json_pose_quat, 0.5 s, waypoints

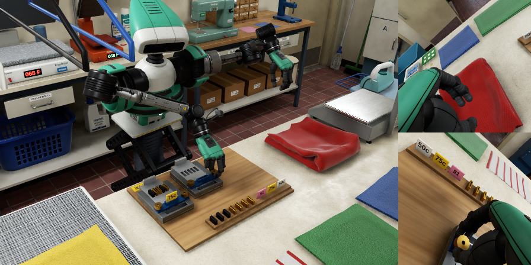R 540 -104 62, 0 2 -100, 100 -9 -1, 16, tips 16 31 124, 24 60 125, 7 64 125, -10 42 56, -22 42 51. L 482 304 264, 1 0 -100, -100 0 -1, 24, tips 15 -28 124, 24 -66 125, 7 -66 125, -10 -40 66, -22 -39 60. Base. Camera 1346 -925 870, -64 59 -49, 67 74 2
{"right": {"position": [0.540, -0.104, 0.062], "rotation": [0.009, -0.739, -0.674, -0.004], "gripper": 0.016, "thumb": [0.016, 0.031, 0.124], "index": [0.024, 0.060, 0.125], "middle": [0.007, 0.064, 0.125], "ring": [-0.010, 0.042, 0.056], "little": [-0.022, 0.042, 0.051]}, "left": {"position": [0.482, 0.304, 0.264], "rotation": [0.004, -0.707, 0.707, -0.003], "gripper": 0.024, "thumb": [0.015, -0.028, 0.124], "index": [0.024, -0.066, 0.125], "middle": [0.007, -0.066, 0.125], "ring": [-0.010, -0.040, 0.066], "little": [-0.022, -0.039, 0.060]}, "base": [0.000, 0.000, 0.000]}

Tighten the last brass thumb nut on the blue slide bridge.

{"right": {"position": [0.542, -0.107, 0.062], "rotation": [0.004, -0.983, -0.186, -0.003], "gripper": 0.001, "thumb": [0.014, 0.047, 0.120], "index": [0.023, 0.054, 0.123], "middle": [0.006, 0.055, 0.122], "little": [-0.021, 0.041, 0.052]}, "left": {"thumb": [0.015, -0.027, 0.124], "index": [0.024, -0.067, 0.125], "little": [-0.021, -0.039, 0.060]}}
